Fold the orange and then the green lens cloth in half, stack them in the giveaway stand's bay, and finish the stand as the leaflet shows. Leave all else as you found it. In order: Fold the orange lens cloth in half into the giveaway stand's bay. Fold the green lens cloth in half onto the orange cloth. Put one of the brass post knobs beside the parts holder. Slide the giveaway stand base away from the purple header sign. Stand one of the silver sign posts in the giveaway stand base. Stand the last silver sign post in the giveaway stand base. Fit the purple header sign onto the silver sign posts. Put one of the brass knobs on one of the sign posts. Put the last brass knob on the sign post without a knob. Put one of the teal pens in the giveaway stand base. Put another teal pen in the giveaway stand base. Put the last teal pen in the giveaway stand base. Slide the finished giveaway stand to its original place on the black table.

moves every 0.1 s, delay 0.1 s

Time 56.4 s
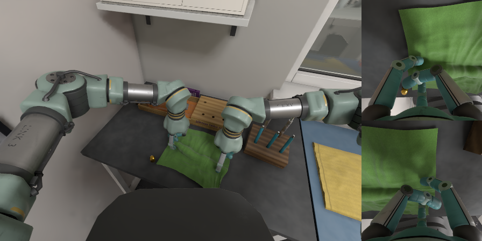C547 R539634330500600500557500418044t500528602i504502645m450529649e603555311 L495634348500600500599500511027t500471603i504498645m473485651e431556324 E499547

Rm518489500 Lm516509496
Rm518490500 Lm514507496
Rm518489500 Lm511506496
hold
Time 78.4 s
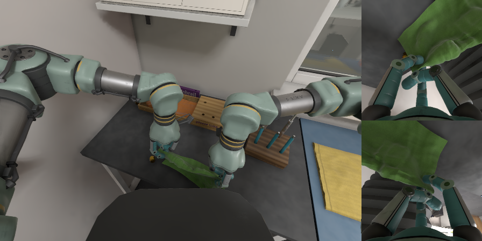C547 R528621300491597477588497453014t500528601i510505647m494500644e602552313 L487621323495599487588498452014t500471601i506499645m491495647e423544322 E499547

R500499504 L500499503 B496501499
R500498506t500500502 L500499505 B494501498
R501498508t500500501 L500499508 B492502498
R502499511 L501499511500499500500 B490503498
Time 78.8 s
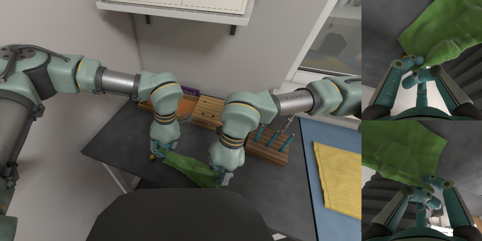C547 R529621301491597477588497453014t500529602i510505647m494500644e603552312 L488621324495599487588498452014t500471602i506499645m491495647e423544322 E499547

R501499513 L501499513t500500499 B489503498
R501499515t500500499 L501499514 B487503498
R502498517500499500500t500500498 L501499516 B486504497
R502498518 L501498517501499499500 B485504497
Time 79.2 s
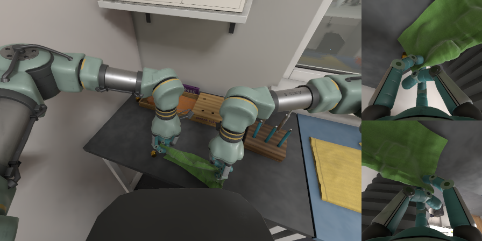C547 R528619305491597477588497453014t500529602i510505647m494500644e602549311 L487618327495599486588498453014t500471601i506499645m491495647e423542322 E499547

R502498519 L501498518 B485504497
R502499520501499500500t500500501 L501499519t500500501 B485504497
R502499521 L502499519500499500500 B485504496
R502499521500499500500t500500502 L502499520 B484504496
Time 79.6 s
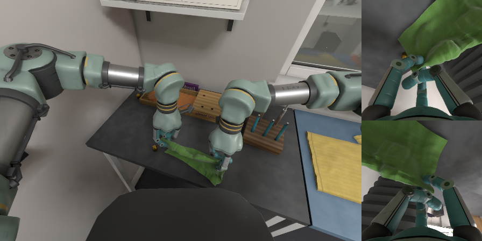C548 R531620311491597477588497453014t500529601i510505647m494500644e603549311 L489619333496599487588498453014t500471602i506499645m491495647e426543322 E499547

R502499520500499500500 L502499519 B485504497
R502499519 L501499518500499500500 B486504497
R501499518 L500499517t500500499 B486504497
R501499517t500500499 L501499516 B487504497
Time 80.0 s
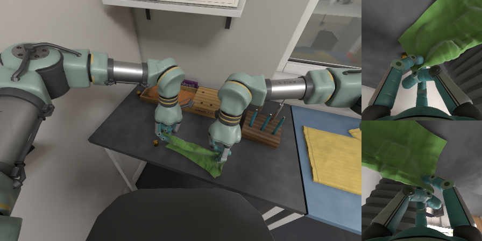C548 R533621316491597477589497455014t500528603i510505647m494500644e604549310 L492620337496599486589498455014t500471602i506499645m491495647e431544319 E499547

R501498514500499500500t500500498 L501498513501499500500 B489503498
R501498513 L501498512 B491502498
R501499511 L500499510 B492502498
R501499509t500500501 L500499508t500500501 B494502499
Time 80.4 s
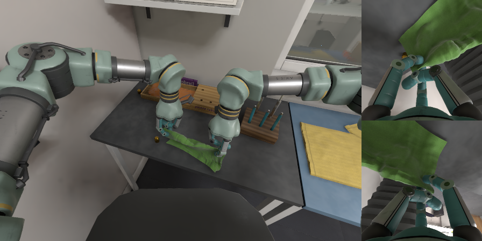C547 R530619325492597477589497455014t500529601i510505647m494500644e599546314 L488618347496599487590498456014t500471601i506499645m491495647e429542324 E499547

R500499505 L500499504 B496501500
L500499502
R499499501t500500501
L500499500
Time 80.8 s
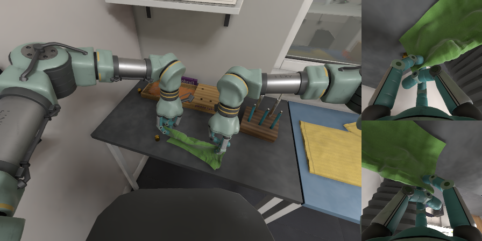C547 R533620327492597477590497457014t500529602i510505647m494500644e602547315 L491619348496599487590498457014t500471602i506499645m491495647e433543323 E499547

Lt500500499
Rt500500499
Rt500499498
hold
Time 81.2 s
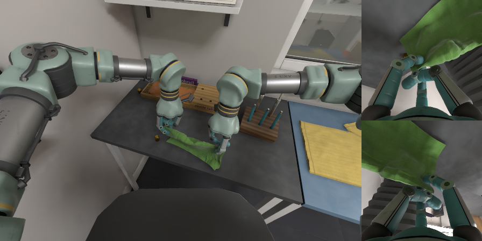C547 R533620327492597477590497457014t500529602i510505647m494500644e601547315 L491619348496599487590498457014t500471601i506499645m491495647e433543323 E499547

hold
R500499499t500500501 Lt500500501
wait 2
R499497498t500500501 L499497497
R499495497 L498495496
R498492496 L498492494t500500499
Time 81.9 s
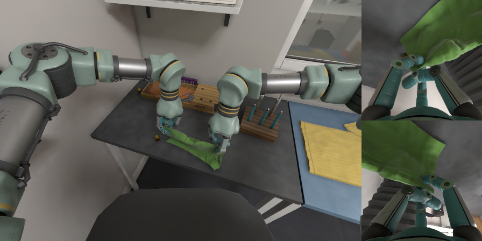C547 R533620327492597477590497457014t500528602i510505647m494500644e601547315 L491619348496599487590498457014t500471602i506499645m491495647e433543323 E499547

R498490495t500500499 L497490493
R498489494t500500498 L497490492
R498489494 L497490493
R498491495 L497491493
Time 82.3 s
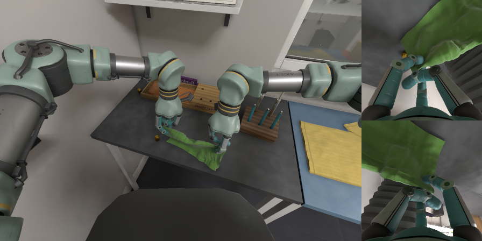C547 R533617326492597477590497457014t500528601i510505647m494500644e602546315 L490617346496599487590498457014t500471601i506499645m491495647e432541322 E499547

R498492496t500500501 L498491494t500500501
hold
R499496498
Rt500500501
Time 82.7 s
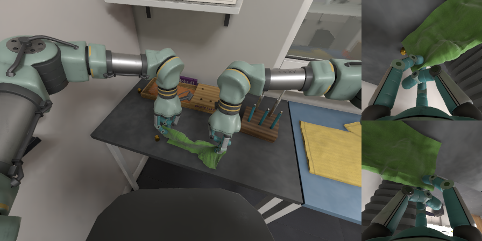C547 R532615325492597477590497456014t500528601i510505647m494501645e602545315 L490614345496599487590498457014t500471602i506499645m491495647e431539322 E499547

hold
L499499499t500500499
Rt500500499 Lt500501498
R499499498t500500498 L499499498t500501499
R499501496 L499501496
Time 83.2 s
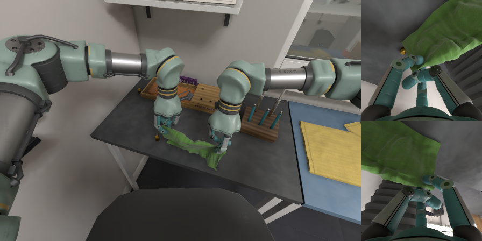C547 R532615325492597477590497457014t500528602i509505647m494501645e602545315 L490614344496599487590498457014t500472601i506499645m491495647e430539322 E499547

R498504493 L498503493
R497508487t500500501 L497507487t500500501
R495511482499500500500 L496510482499500500500t500499501
R494514476t500500502 L494512476498500501500
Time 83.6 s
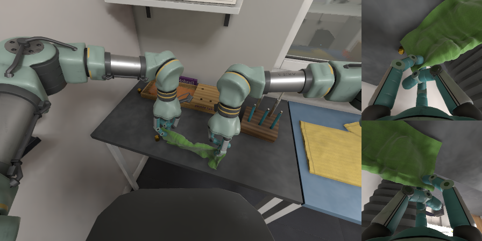C547 R532617323492597477590497457014t500528601i509505647m494501645e602546315 L489616342496599487590498457013t500472601i506499645m491495647e430540322 E499547

R493515472498500501500 L493513472497500501500
R492515469497500501500 L492513469497500502500
R492515468496500501500 L492513467496500502500t500500499
R492516469496499501500t500500498 L492514468t500501499
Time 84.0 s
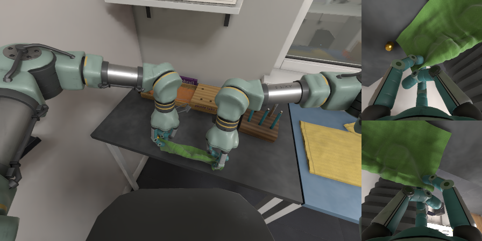C547 R530622314491596474590497457014t500528603i509505647m494501645e602550315 L487621333494599484590498457014t500471602i506499645m491495647e427543321 E499547

R493517471497499501500 L492515471497500501500
R494519473 L493516474
R494519476 L494516477
R495518479 L495515479t500500501
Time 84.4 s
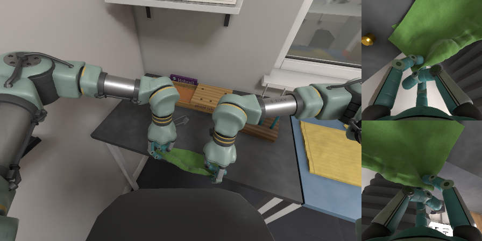C547 R528628305490595471591496458014t500528601i509505647m494501645e601556315 L485626324493598481590498457013t500472601i506499645m491495647e424546321 E499547

R496516482t500500501 L496513482t500499501
R496513485t500500502 L497510484
R497509487 L497507487
R497505490 L498504490
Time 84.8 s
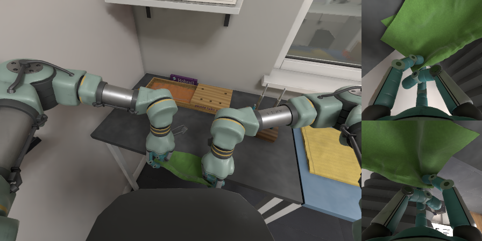C547 R526633299490595471590496458014t500528602i510504647m494501645e600561315 L484630319493598481590498457014t500471602i506499645m491495647e422550321 E499547

R498503492 L498502493t500500499
Rt500500498 Lt500501499
Rm502501499
hold
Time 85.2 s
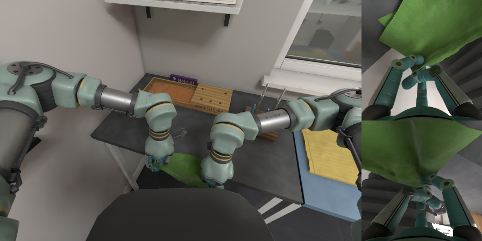C547 R526635297490595471590496458014t500528602i511503647m494501645e600563316 L484631317493598481590498457014t500472601i506499645m491495647e421551320 E499547

hold
Lt500500501
Rt500500501 Lt500499501
R499499497t500500502 L499499498
R498499496 L499499496
R498499493 L498500494
R497500491 L497500492t500500499
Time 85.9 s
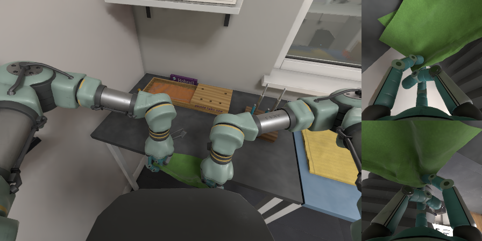C547 R526635297490595471590496458014t500528602i510503647m494502645e599563316 L483631316493598481590498457014t500471602i506499645m491495647e421551320 E499547

R497500490t500500498 L496500491t500501499
R496500489 L496500490
R497500489 L496500490
R497500490 L497500492
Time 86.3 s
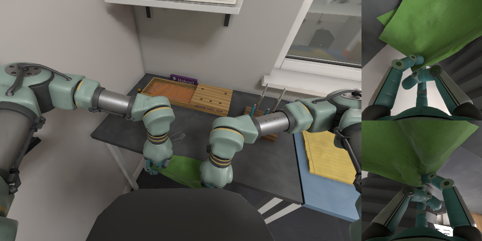C547 R525635294490595471590496458014t500528601i511502647m494502645e599564316 L482632313493598481590498457013t500472601i506499645m491495647e420552320 E499547

L498500494t500500501
R498499495t500500501 Lt500499501
Rt500500502
hold
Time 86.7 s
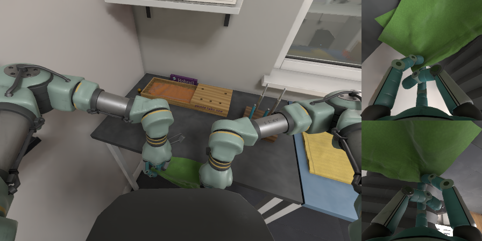C547 R524636292490595471590496458014t500528601i510502646m494502645e598565316 L482632312493598481590498457014t500472602i506499645m491495647e419552320 E499547

hold
Lt500500499
Rt500500499 Lt500501499
Rt500500498
hold
R500499501 L500498500
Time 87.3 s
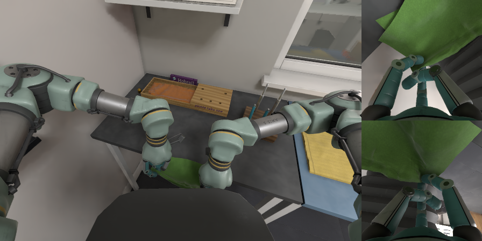C547 R524636292490595471590496458014t500528601i510502646m494502645e598565316 L482632312493598481590498457013t500472601i506499645m491495647e419552320 E499547

R501498503t500500501 L501498503t500500501
R503496508 L503497508t500499501
R505495514t500500502 L504496513
R507493519501501500500 L505494517
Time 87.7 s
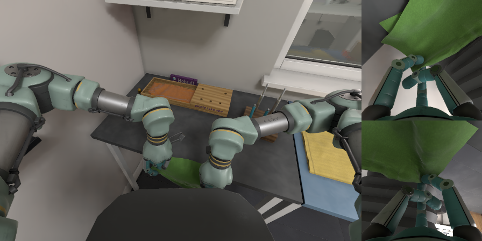C547 R525635294490595471591496458014t500528602i509502646m494502645e598564316 L482632314493598481590498457014t500472602i506499645m491495647e420552320 E499547

R507491521502502499500 L506492520501500500500
R507488521505504497500 L506489520502500499500t500500499
R506485520509506496500t500500498 L506487520504500498500
R506483519512507494500 L506485519506500498500t500501499
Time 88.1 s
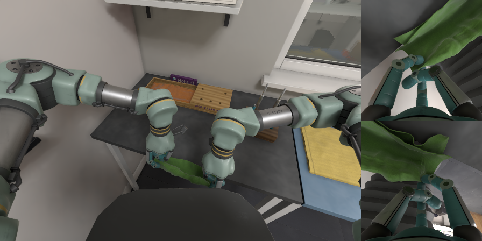C547 R527632301491596474589496455014t500528603i509503646m494502645e600561315 L484630320494598482590498457014t500471602i506499645m491495647e422550321 E499547

R505481518514508494500 L505484518507500498500
R504483515513508494500 L504486515506500498500
R503487511511506495500 L503489512505500498500t500500501
R502492507507504496500t500500501 L502492507
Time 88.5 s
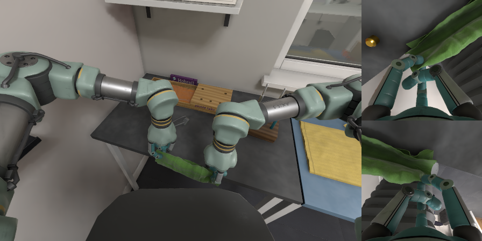C547 R529627308496599489585498447014t500528601i509503646m494502645e600554316 L486625326496599488590499457013t500472601i506499645m491495647e423546321 E499547

R500495503t500500502
Lt500500501
R500498499
Lt500500499
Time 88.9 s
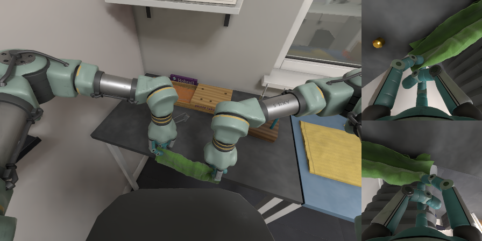C547 R529626309498600493583498445014t500528603i509503646m494502645e599552317 L487624328497599490590499457013t500472602i506499645m491495647e422545321 E499547

Rt500500498 Lt500500498
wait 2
R500497500 L500498500t500500501
R500495501t500500501 L500495501
R501490505 L500491503t500500502
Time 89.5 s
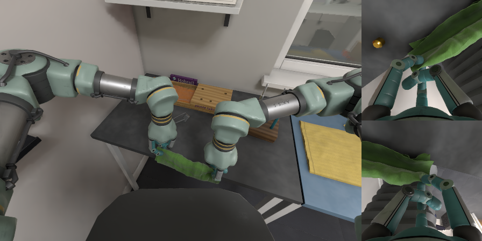C547 R529626309498600493583498445014t500528601i509503646m494502645e599552317 L487624328497599490590499457014t500472601i506499645m491495647e422545321 E499547

R502485508 L501486505
R502480511501499500500t500500501 L501482507501499500500
R503478514501498500500 L501480509502499499500
R503478516503495499500 L501480511504498499500t500500498
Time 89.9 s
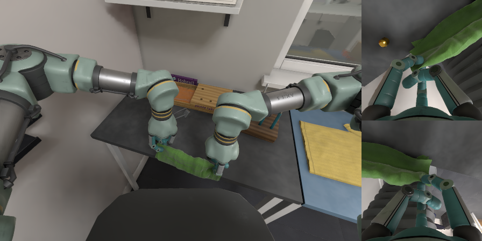C547 R530621312498600494584498445014t500528602i509503646m494502645e600549316 L487620330497600491590499457014t500472603i506499645m491495647e423543320 E499547

R504481518504492499500t500500499 L501482513506497498500
R504485521505491499500t500500498 L502486516507496498500
R505491523504492499500 L502492519507496498500
R505498526503495499500 L504498523
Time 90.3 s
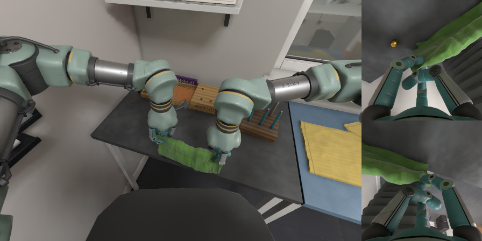C547 R531615319499600498588500452014t500528601i509503646m494502645e600543316 L488615335499600497592500460014t500472601i506499645m491495647e422539320 E499547

R506503528t500500501 L505504527503499499500t500500501
R506508529 L506509528t500500502
R507512528t500500502 L505513528
R506515527501499500500t500500501 L505515526
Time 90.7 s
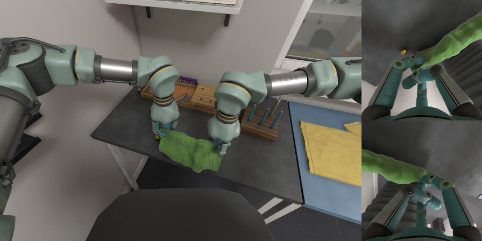C547 R533616327500600499589500455014t500528601i509503646m494502645e600542315 L489616343500600500592500461014t500472602i506499645m491495647e424540321 E499547

R506517525502498500500 L504516525501500500500
R505518523503497499500 L504518523503499499500t500500498
R505519520505495498500t500500499 L504519520505498498500
R503519518507494497500t500500498 L504520518507498497500
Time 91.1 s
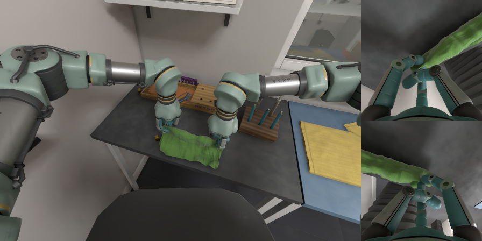C547 R535623337500600501590500457014t500528602i509503646m494502645e600545316 L491622352500600501592500462014t500472602i506499645m491495647e429544322 E499547

R503520515507493497500 L503520515507498497500
R502519512506494498500 L502519512506498498500t500500501
R502518510504496498500t500500501 L502518510505498499500
R502514507503498499500 L501514507
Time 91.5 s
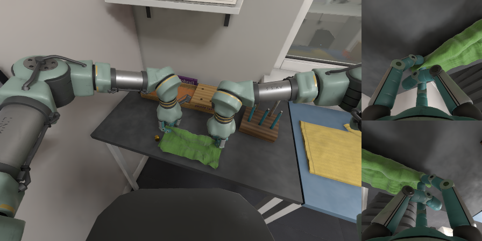C547 R537630342503600508593500464014t500528600i509503646m494502645e598548317 L492629358503600508593500464014t500472601i506499645m491495647e430549323 E499547

R501511505t500500502 L501510505t500500501
R500506502 L500506502
hold
Lt500500499
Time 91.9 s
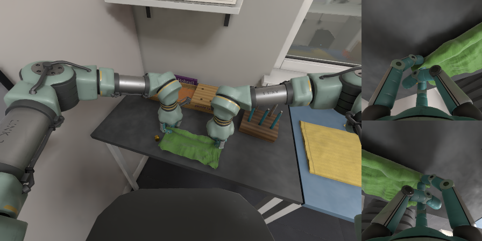C547 R537634344503599510594500465014t500528603i509503646m494502645e598550317 L492633360503599510594501465014t500472602i506499645m491495647e431552323 E499547

Rt500500499 Lt500500498
Rt500500498
hold
Ri508508500m489507502 Lt500500501
Ri508507499m491506499
Rt500500501m491506500 Lt500500502
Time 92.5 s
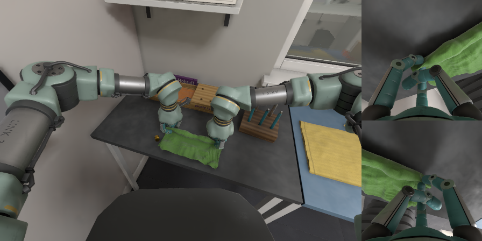C547 R537634344503599510594500465018t500528601i511506646m490505645e597551317 L492633360503599510594501465014t500472601i506499645m491495647e431552323 E499547

Rt500500502i511507501m489507501
Ri512507501m487508502
hold
Lt500500498
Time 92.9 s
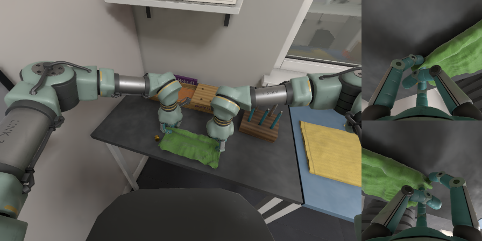C547 R537634344503599510594500465039t500528602i523514646m477513646e597551317 L492633360503599510594501465014t500472603i506499645m491495647e431552323 E499547

Rm497502500
hold
hold
Lt500500501
hold
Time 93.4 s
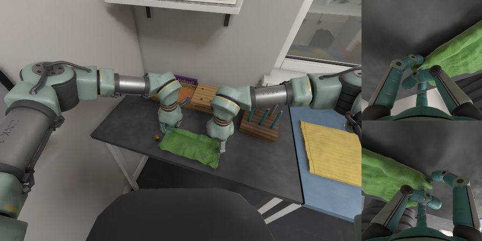C547 R537634344503599510593500465045t500528603i527516646m472516646e597551317 L492633360503599510594501465014t500472601i506499645m491495647e431552323 E499547

hold
R500498499 Lt500500501
R500494499
R500489499
R499482498500503500500 Lt500500499
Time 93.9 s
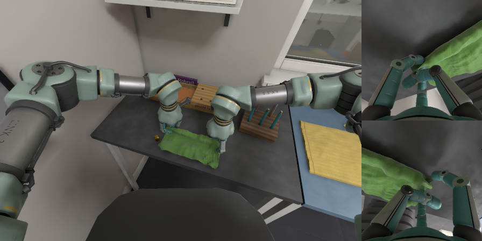C547 R537633344503599510593500465045t500528603i527516646m472516646e598550317 L492633360503599510594501465014t500472602i506499645m491495647e431552323 E499547

R499478497500507500500 Lt500500498
R498480494499517501500
R497485492499526502500
R496491490499534502500e498503501 Lt500500501
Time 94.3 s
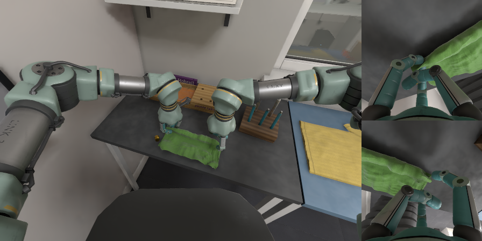C547 R537627343504600509589501455045t500528603i527516646m472516646e598547317 L492633360503599510594501465014t500472600i506499645m491495647e431552323 E499547

R496495489499539502500e499505501
R495497488499541503500 Lt500500502
R495497488498542503500
R495498487498542503500
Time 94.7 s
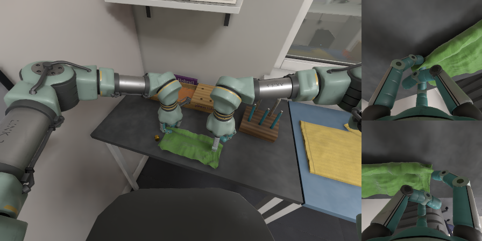C547 R535624340504600506561503421045t500528603i527516646m472516646e597547316 L492632360503599510593501464014t500472602i506499645m491495647e430551323 E499547

R496498487498543503500 L500499499
R496497488499543502500 Lt500500498
R496498488499542502500
R496497488499541502500
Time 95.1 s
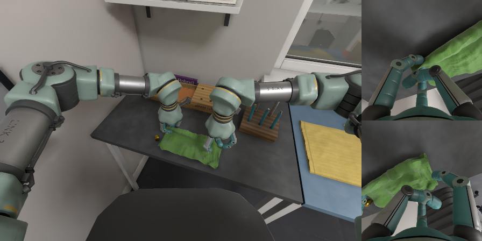C547 R534624336503600502517502401045t500528603i527516646m472516646e598551316 L492632360503599510593501464014t500472602i506499645m491495647e430551323 E499547

R496498488499539503500
R497498491499532502500 Lt500500501
R497498493499523502500
R498498496499513501500
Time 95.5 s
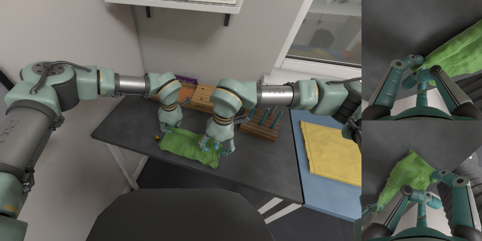C547 R533624332501600500476500403045t500528603i527516646m472516646e599556315 L492632360503599510593501464014t500472601i506499645m491495647e430551323 E499547

Lt500500501
R499499498500502500500
hold
Lt500500499
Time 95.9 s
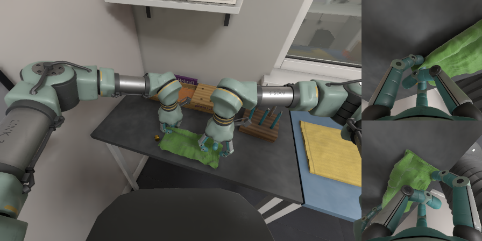C547 R532624332500600500468500405045t500528603i527516646m472516646e600557315 L492632360503599510593501464014t500472602i506499645m491495647e430551323 E499547

Lt500500498
Rt500489522i496498500m505497500
Rt500479531
Rt500480526 Lt500500501
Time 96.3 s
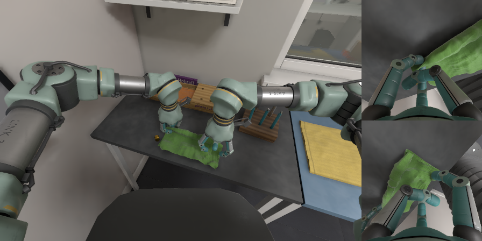C547 R532624332500600500468500405039t500524614i526515646m474515647e600557315 L492632360503599510593501464014t500472600i506499645m491495647e430551323 E499547

Rt500482513
Rt500474516 Lt500500502
Rt500468517
Rt500467514
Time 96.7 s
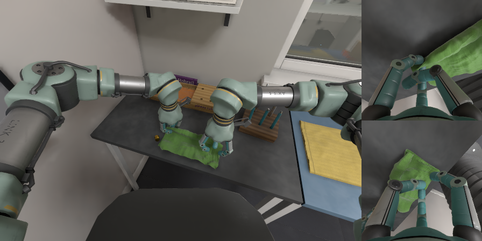C547 R532624332500600500468500405023t500495641i523514646m477513646e600557315 L492632360503599510593501464014t500471602i506499645m491495647e430551323 E499547

Rt500466508
Rt500465503 Lt500500499
Rt500466499 Lt500500498
Rt500471496
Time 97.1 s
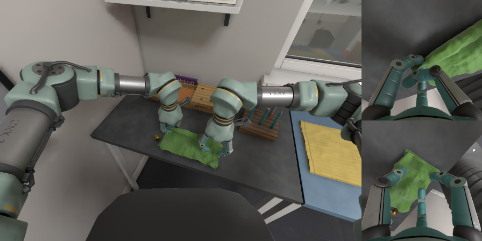C547 R532624332500600500468500405052t500451652i523514646m477513646e600557315 L492632360503599510593501464014t500472602i506499645m491495647e430551323 E499547

Rt500479496
Rt500487498 Lt500500501
Rt500491499
R500499500t500492498
